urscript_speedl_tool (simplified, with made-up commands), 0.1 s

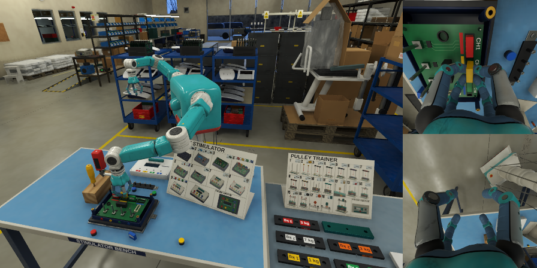R -515 477 1652, 2 100 0, 43 0 -90, 61, tips 0 -37 123, 37 0 123, 0 37 123, -37 0 123. L -393 733 822, 0 100 2, -54 -2 84, 13, tips 0 13 121, 13 0 122, 0 -14 122, -14 0 122. Base. Camera 800, -1 45 89, 100 2 0

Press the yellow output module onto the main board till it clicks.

right: speedl(in_tool([0.000, 0.000, 0.000, 0.00, 0.00, 0.00]), a=5)
right: rq_move(132)
right: set_thumb([0.000, 0.000, 0.000])
right: set_index([0.000, 0.000, 0.000])
right: set_middle([0.000, 0.000, 0.000])
right: set_ring([0.000, 0.000, 0.000])
left: speedl(in_tool([0.001, 0.005, 0.006, 0.27, 0.14, 0.00]), a=5)
left: rq_move(255)
left: set_thumb([0.000, 0.000, 0.000])
left: set_index([0.000, 0.000, 0.000])
left: set_middle([0.000, 0.000, 0.000])
left: set_ring([0.010, 0.000, -0.010])
set_base([0.000, 0.000, 0.00])
